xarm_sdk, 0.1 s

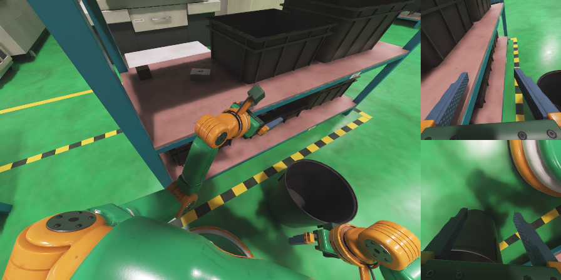R 218 -246 275, 0 0 -100, 0 100 0, 80. L 487 -40 507, 81 -50 -30, -56 -82 -13, 80. Camera 124 22 782, 60 19 -78, 30 -95 0
right.set_servo_cartesian([218.1, -246.0, 274.7, 179.9, -0.1, -180.0])
right.set_gripper_position(850)
left.set_servo_cartesian([487.2, -39.9, 507.1, -156.5, -70.7, -56.5])
left.set_gripper_position(848)

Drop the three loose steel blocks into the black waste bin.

right.set_servo_cartesian([218.1, -246.0, 274.9, 180.0, 0.0, -180.0])
left.set_servo_cartesian([502.2, 19.3, 531.6, -162.0, -70.9, -38.7])
